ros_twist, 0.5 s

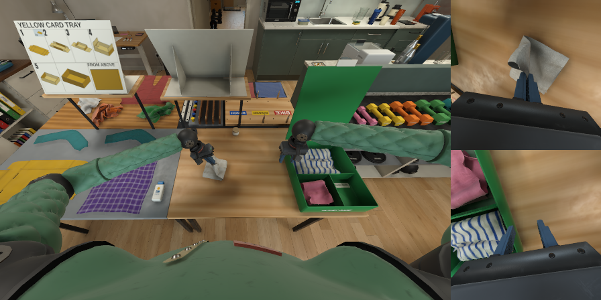R 559 -308 133, 0 1 -100, 0 100 1, 46. L 582 70 82, 0 -46 -89, 0 89 -46, 3. Base. Head 0 52. Camera 137 -2 763, 61 0 -79, 0 -100 0

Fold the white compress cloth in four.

right_twist: {linear: {x: 0.000, y: 0.000, z: 0.000}, angular: {x: 0.00, y: 0.00, z: 0.00}}
right_gripper: {position: 0.046}
left_twist: {linear: {x: 0.007, y: 0.045, z: -0.052}, angular: {x: -0.20, y: 0.00, z: 0.00}}
left_gripper: {position: 0.000}
cmd_vel: {linear: {x: 0.000, y: 0.000}, angular: {z: 0.000}}
head: {pan: 0.00, tilt: 0.00}
